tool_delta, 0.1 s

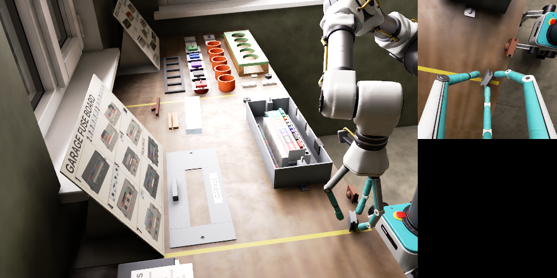R 290 638 605, 0 100 0, 98 0 -20, 40, tips 0 -27 200, 22 13 199, -23 13 199. Base. Camera 666, -3 56 83, 100 6 0

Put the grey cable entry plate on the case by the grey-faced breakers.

R500500500500500500498t500503501i498499501m502498501 B500500500
